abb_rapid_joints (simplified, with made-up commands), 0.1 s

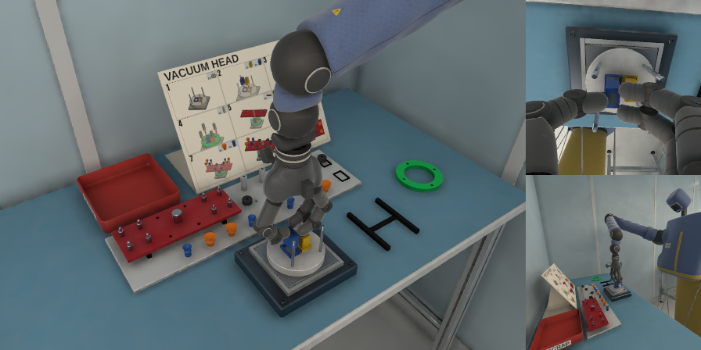R joints 117 24 -123 120 -62 12 -95, 636 -73 111, -1 -2 -100, 12 -99 2, 11, tips 0 -18 159, 15 15 160, -15 15 160. Torso joints 661. Base. Camera 101 261 755, 70 -35 -63, -45 -89 0
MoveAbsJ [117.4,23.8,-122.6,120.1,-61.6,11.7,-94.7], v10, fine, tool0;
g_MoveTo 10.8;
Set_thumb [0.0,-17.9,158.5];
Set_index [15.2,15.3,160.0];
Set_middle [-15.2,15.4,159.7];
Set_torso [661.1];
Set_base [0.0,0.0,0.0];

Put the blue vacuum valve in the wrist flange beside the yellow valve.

MoveAbsJ [116.6,23.9,-122.5,120.1,-61.6,10.9,-94.7], v50, fine, tool0;
g_MoveTo 0.0;
Set_thumb [0.0,-12.1,155.3];
Set_index [15.2,11.2,158.0];
Set_middle [-15.2,11.4,157.7];
Set_base [-0.1,0.2,0.0];
